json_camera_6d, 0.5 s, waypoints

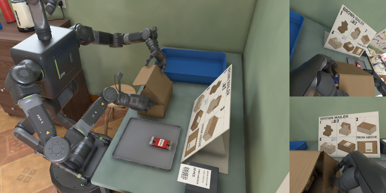R 21 29 1115, 47 18 87, 86 12 -49, 6, tips 18 32 124, 15 64 126, 6 44 74, -10 40 66, -21 39 60. L 56 -158 1218, -37 84 -40, -92 -40 1, 55, tips 15 1 125, 15 -94 125, 6 -43 74, -10 -40 66, -22 -39 60. Base. Camera 1617, -5 -77 -63
{"right": {"position": [0.021, 0.029, 1.115], "rotation": [0.194, -0.977, 0.093, 0.862, 0.124, -0.492], "gripper": 0.006, "thumb": [0.018, 0.032, 0.124], "index": [0.015, 0.064, 0.126], "middle": [0.006, 0.044, 0.074], "ring": [-0.010, 0.040, 0.066], "little": [-0.021, 0.039, 0.060]}, "left": {"position": [0.056, -0.158, 1.218], "rotation": [0.154, -0.367, -0.917, -0.916, -0.401, 0.006], "gripper": 0.055, "thumb": [0.015, 0.001, 0.125], "index": [0.015, -0.094, 0.125], "middle": [0.006, -0.043, 0.074], "ring": [-0.010, -0.040, 0.066], "little": [-0.022, -0.039, 0.060]}, "base": [0.000, 0.000, 0.000]}

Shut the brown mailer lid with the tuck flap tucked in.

{"right": {"position": [0.022, 0.034, 1.119], "rotation": [0.197, -0.975, 0.098, 0.863, 0.125, -0.489], "gripper": 0.015, "thumb": [0.007, 0.024, 0.125], "index": [0.015, 0.063, 0.126], "middle": [0.006, 0.044, 0.073], "ring": [-0.010, 0.040, 0.066], "little": [-0.021, 0.039, 0.060]}, "left": {"position": [0.057, -0.157, 1.219], "rotation": [0.151, -0.370, -0.917, -0.917, -0.399, 0.010], "gripper": 0.054, "thumb": [0.015, 0.000, 0.125], "index": [0.015, -0.093, 0.125], "middle": [0.006, -0.043, 0.074], "ring": [-0.010, -0.040, 0.066], "little": [-0.021, -0.039, 0.059]}, "base": [0.000, 0.000, 0.000]}
